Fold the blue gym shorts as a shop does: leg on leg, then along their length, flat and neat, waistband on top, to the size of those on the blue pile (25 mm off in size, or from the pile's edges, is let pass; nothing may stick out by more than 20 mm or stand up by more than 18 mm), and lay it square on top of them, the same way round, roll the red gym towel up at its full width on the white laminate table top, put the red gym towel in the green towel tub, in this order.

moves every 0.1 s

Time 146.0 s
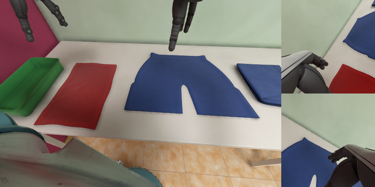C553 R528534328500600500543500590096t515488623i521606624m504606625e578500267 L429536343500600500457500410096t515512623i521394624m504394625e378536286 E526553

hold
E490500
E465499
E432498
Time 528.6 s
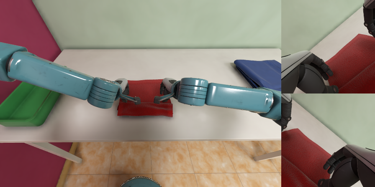C550 R528597331491599513500487599025t515527624i521567625m504567625e605559287 L485598330508599513501513401025t515473624i521433626m504433625e413525297 E500550

Lt528485497i502475500m500488503
Lt547466485i503454494m500456502
Lt545450468i505438477m500437492
Lt519443457m501433475
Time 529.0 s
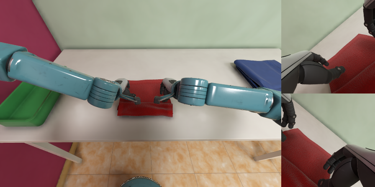C550 R528598331491599513500487599025t515527624i521567625m504567625e605559287 L485598330508599513501513401040t562443611i524386619m504391628e413525297 E500550

Lt495454463i502475482m501458476
Lt486472478i501491492
Lt491488490i501493492m500493493
Lt495496497
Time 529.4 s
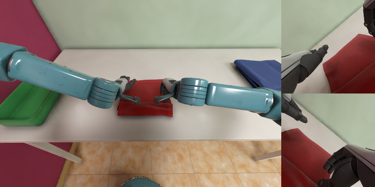C550 R528598331491599513500487599025t515527624i521567625m504567625e605559287 L485598330508599513501513401028t558397574i527360600m504348604e413525297 E500550

Rt505501500i500505501m500501500 Lt497499500
Rt528513497i501523501m500512503 Lt498500502
Rt547533485i504552491m500545502 Lt499500501
Rt545550469i505558480m500563493
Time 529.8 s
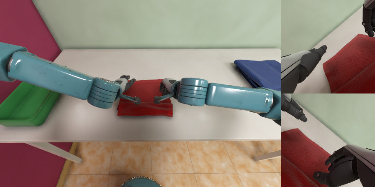C550 R528598331491599513500487599035t543539622i522593626m504584629e605559287 L485598330508599513501513401030t556396574i527357596m504346602e413525297 E500550

Rt520558458i504549472m501567475
Rt496547463i502527479
Rt486529477i501511490
Rt492510492i501504496m500507493
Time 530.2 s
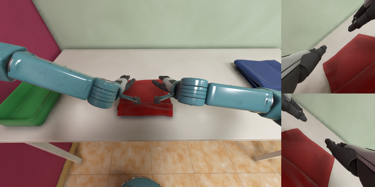C550 R528598331491599513500487599031t562600576i526641599m505650606e605559287 L485598330508599513501513401029t555396574i527357596m504346602e413525297 E500550

Rt493503499i500502498
R500501498501500500500 L500501498
R500503496502499499500t497501500i500501499m500501499 L500502496501501500500
R500505492503498499500 L500505492503502501500
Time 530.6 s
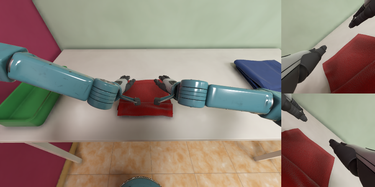C550 R528598330491599514499486599030t555603575i527643597m505653602e605559286 L485598329508599514501514401029t555396574i527357596m504346602e413526297 E500550

R500507488504498499500 L500507489504502501500
R500510485504498499500 L500510486504502501500
R501512483505497499500 L499512484505503501500e505510502
R501513482506497498500 L499514483506503502500e507509504
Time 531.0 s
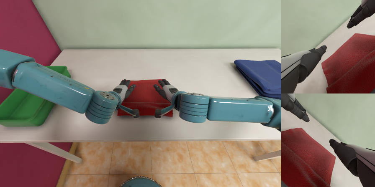C550 R528602324492598520495480598030t555604575i527643597m505654602e607563283 L485602324507598520497520402029t555396574i527357596m504346602e414529298 E500550

R501513482506497498500 L499514483506503502500
R501514483506497498500 L499515484506504502500
R501514484506497499500 L499515485506504501500
R501515483506496499500 L499515485506503501500
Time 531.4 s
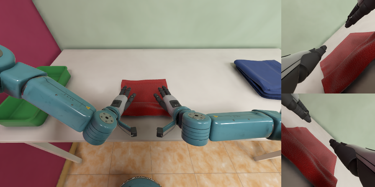C550 R529607317493596529491471595030t555604575i527643597m505654602e608568279 L484608318506596529491529405029t555396574i527357596m504346602e417535299 E500550

R501515484506496498500 L499515485506503502500
R501515484506497498500e503508491 L498516486506503502500e503526498
R502515485506497499500 L498516486506504501500e496531495
R503516485505496500500 L497517486505504500500e492532492
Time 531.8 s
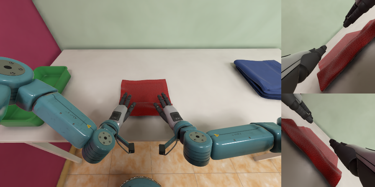C550 R529614311494593537485462591030t555604575i527643597m505654602e609572275 L484615312506593537486537408029t555396574i527357596m504346602e418546299 E500550

R504517485505495501500 L497518485505504499500e491531490
R504517486505495501500 L496519487505505499500e489528488
R503517488504495501500 L496519489504505499500e488526487
R502517493503496501500 L497518493503504500500e490522488
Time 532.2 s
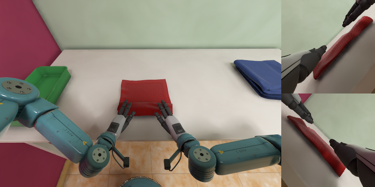C550 R531621305490590543479456587030t555604575i527643597m505654602e613574269 L482622307510590543480544412029t555396574i527357596m504346602e414559294 E500550

R501516498 L499516498502502500500e494517490
R500514500 L500513501e496513493
R500511501 L500510502e496510494
R500507501 L500506501e496507495
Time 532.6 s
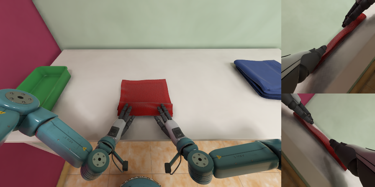C550 R531627305489589544478454586030t555604575i527643597m505654602e613576267 L482628306511589544479545413029t555396574i527357596m504346602e412565291 E500550

hold
R500501500
hold
hold
hold
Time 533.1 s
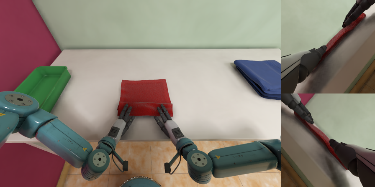C550 R531628305488589544478454586030t555604575i527643597m505654602e613576267 L482629306511589544479545413029t555396574i527357596m504346602e411566290 E500550

R500500502 L500500502
R500500504 L500501504e495503496
R500500506 L500501505e493504495
R500500507 L500500506e494503495
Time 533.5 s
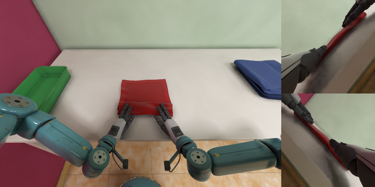C550 R531628307489589544478455586030t555604575i527643597m505654602e613576268 L482629308511589544479545413029t555396574i527357596m504346602e410566289 E500550

R500501508 L500499508e494502496
R500501510 L500500510e494502496
R500500511 L500501510e495502496
R500499511 L500500510500500499500e495501496
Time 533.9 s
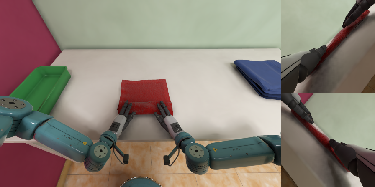C550 R531628311489589544478454586030t555604575i527643597m505654602e612575269 L482629312511589544479545413029t555396574i527357596m504346602e408567287 E500550

R500500509 L500500509
R500500510 L500499509
R500500511 L500499510
R500499510 L500499509
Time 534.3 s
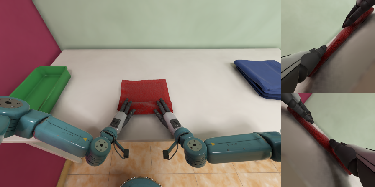C550 R531628315489589544478454586030t555604575i527643597m505654602e612574270 L482629315511589544479545413029t555396574i527357596m504346602e407566287 E500550

R500499509 L500499508
R500500508 L500499507
R500500506 L500499506
R500500504 L500499504
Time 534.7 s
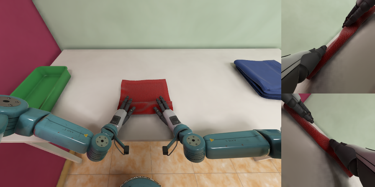C550 R531628318489589544478455586030t555604575i527643597m505654602e612573271 L482628319511589544479545413029t555396574i527357596m504346602e406565287 E500550

hold
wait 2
R500500501 L500501501
R500501502 L500503501
R500502503 L500504502
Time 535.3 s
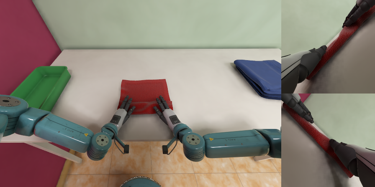C550 R531628319489589544478454586030t555604575i527643597m505654602e612573271 L482629319511589544479545413029t555396574i527357596m504346602e406565287 E500550

R500503504500501499500 L500504503500500501500
R500502505 L500502505
R500501505500500500500 L500500505e502497503
R500500506 L499500506e502496503
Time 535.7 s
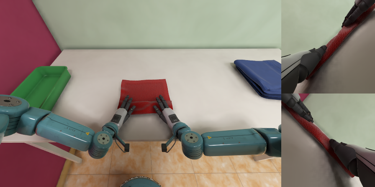C550 R531629321489589544478455586030t555604575i527643597m505654602e611573272 L482629321510589544479545413029t555396574i527357596m504346602e407565288 E500550

R500500507 L500500506
R500500507 L500500507
R500500506 L500500507
R500500507e498496505 L500500507
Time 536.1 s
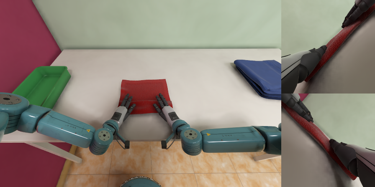C550 R531629324489589544478455586030t555604575i527643597m505654602e611573273 L482630324510589544479545413029t555396574i527357596m504346602e407564289 E500550

R499500508 L499500507
R500500508 L500500508
R500500507 L500500509
R500500507 L500499508
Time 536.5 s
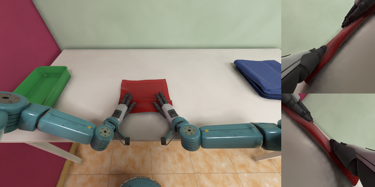C550 R531629327489589544478455586030t555604575i527643597m505654602e610572275 L482630327510589544479545413029t555396574i527357596m504346602e407563289 E500550

R500500507 L500499507
R500499505 L500500506
R500499503 L500500504t501500500
R500500502
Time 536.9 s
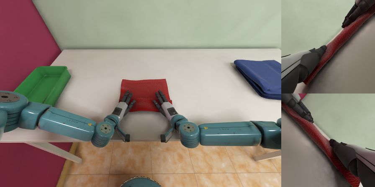C550 R531629329489589544478455586030t555604575i527643597m505654602e609571275 L482629329510589544479545413029t556396574i527357596m504346602e407563289 E500550

hold
hold
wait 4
R500501500
hold
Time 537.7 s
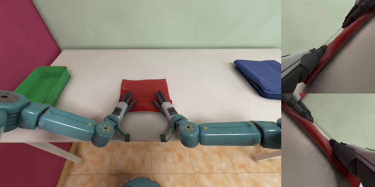C550 R531629329489589544478455586030t555604575i527643597m505654602e609572275 L482629330510589544479545413029t556396574i527357596m504346602e407563289 E500550

hold
hold
R500496500 L500497500
R500492500 L500492500e500494502
R501487500 L500487500e499491503
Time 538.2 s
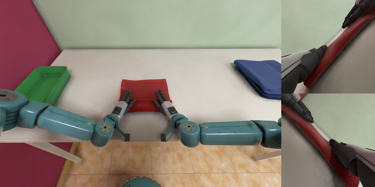C550 R531627329489589544478455586030t555604575i527643597m505654602e610571275 L482627329510589544479545413029t556396574i527357596m504346602e407562289 E500550

R501483500499500500500 L500484501500499499500e498490503
R500479501495502500500 L500480502496497499500
R499477502491504501500 L501478503491496499500
R498477503488505501500e498481514 L502477504487495500500
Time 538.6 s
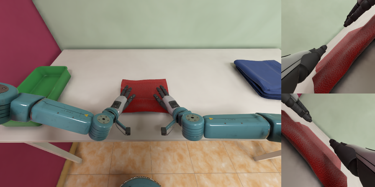C550 R531618330490593536482462591030t555604575i527643597m505654602e611566277 L482619330510592537483538409029t556396574i527357596m504346602e406556291 E500550

R498478504486505501500 L502477505485494500500
R498478506485506500500 L502478506485494499500
R497479506485506500500 L503479507486494499500e504476507
R496480507485506500500 L503479508486494500500
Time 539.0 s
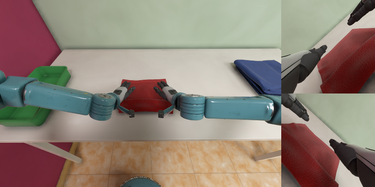C550 R530609331492598517490483598030t555604575i527643597m505654602e609558284 L483610332508598517492518402029t556396574i527357596m504346602e407546294 E500550

R496481508485506501500 L504480509485494499500
R497484508486506501500 L503482508486495499500
R497487507488505500500 L502485508488495499500
R497490505492503500500 L502489506491496500500
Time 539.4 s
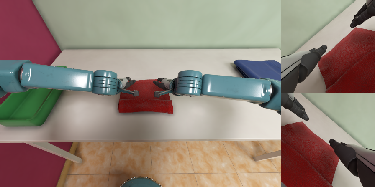C550 R528602334492600498498501600030t555604575i527643597m505654602e604552289 L484603335509600499500499400029t556396574i527357596m504346602e409539296 E500550

R498493504494502500500 L502493505494498500500
R499497502 L501496502497499500500
hold
L500500500
hold
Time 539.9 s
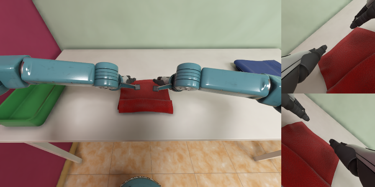C550 R528601334492600495499505600030t555604575i527643597m505654602e603551291 L485601336509599495501495400029t556396574i527357596m504346602e410537297 E500550

L500501500501500500500
R501503499502500500500 L499504500502501500500
R501507498504499500500 L499507499504501500500
R502512498507497500500e505505495 L498511499506502501500e498505499
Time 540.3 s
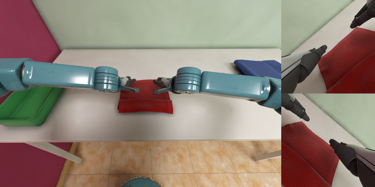C550 R528603334492600499498501600030t555604575i527643597m505654602e603552290 L485603336509600499500499400029t556396574i527357596m504346602e410538296 E500550

R502516498509497499500 L498515498509504501500e498508498
R502518498511496499500 L498518498511505501500e497513497
R502519497512495500500 L498520497512505501500e497517497
R503520497512495500500 L498521497513505501500e498519497
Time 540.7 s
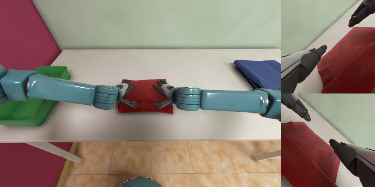C550 R529611334492599514491485599030t555604575i527643597m505654602e606556287 L483611335507599515493515401029t556396574i527357596m504346602e409543295 E500550

R503520497512495499500 L498520497513505501500
R502519497513495499500 L498518497513505501500
R502518497513495499500 L498517498513505501500
R502517498513495499500 L499517498513505501500
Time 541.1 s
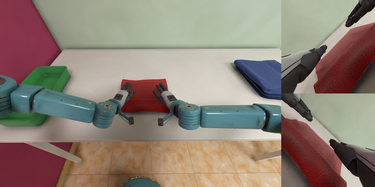C550 R530617333492595530485469594030t555604575i527643597m505654602e608563282 L483618335507595530486531406029t556396574i527357596m504346602e408552293 E500550

R501516498512496499500 L499516498512505501500
R501515498508497500500 L499516498508504500500e501512496
R501515499505498501500 L498515499504502499500
R501515500503498501500 L499514500502501500500
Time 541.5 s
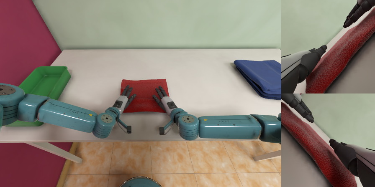C550 R530625333490590542480457588030t555604575i527643597m505654602e609569278 L482625335509590542481543412029t556396574i527357596m504346602e408558292 E500550

R501514500502498500500e499505498 L499514500502501500500
R501510499502498500500e500503499 L499511499502502499500
R500507499502499501500e500503498 L500507498502502499500
R501504497 L500504497
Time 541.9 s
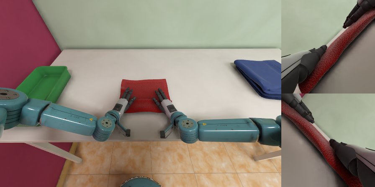C550 R531629333489589544479454586030t555604574i527643597m505654602e609571277 L482629334511589544479545413029t556396574i527357596m504346602e408561290 E500550

R500502495 L500502496501500500500
R500501493 L499501494
R500501492 L499501492t500501501
R501500491 L500501491
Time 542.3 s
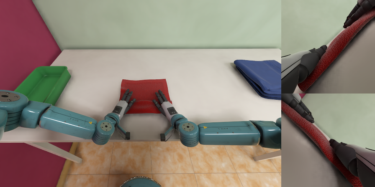C550 R531629330488589544479455587030t555604574i527643597m505654602e609572275 L482629331511589545479546414030t556396574i527357596m504346602e408562289 E500550

R500500491 L500500491t499500500
R500500492 L500500492
R500500492 L500500492
R500500492 L500500491e501500501
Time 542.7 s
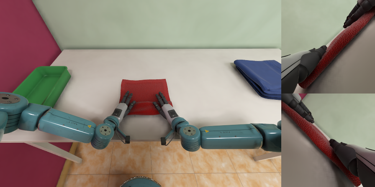C550 R531629326489589544479455587030t555604574i527643597m505654602e610572274 L482629328511589545479546414029t555396574i527357596m504346602e407564289 E500550

R500500492 L500500491
R500500491 L501500492
R500500491 L500500492
R500501492 L500500492
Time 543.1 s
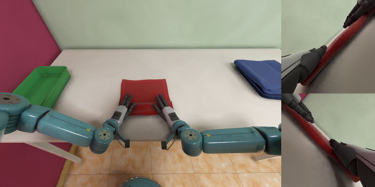C550 R531629322489589544479454586030t555604574i527643597m505654602e611573273 L482629324511589545479546414029t555396574i527357596m504346602e407564289 E500550

R500501493 L500501493
R500500495e500499501 L500501494
R500500496 L500500496
hold
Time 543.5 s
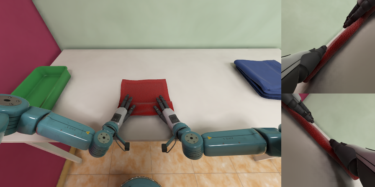C550 R531629320488589544479455586030t555604574i527643597m505654602e611573272 L482629322511589545479546414029t555396574i527357596m504346602e407565288 E500550

hold
hold
R500500497 L500500499
R500500494500499499500
R500500493 L500500498
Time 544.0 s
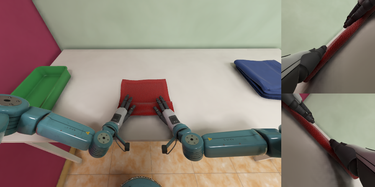C550 R531629319489589544478455586030t555604574i527643597m505654602e611573272 L482629322511589545479546414029t555396574i527357596m504346602e407565288 E500550

R500500493
R500500493 L500500498499500500500
R500501494
R500501496
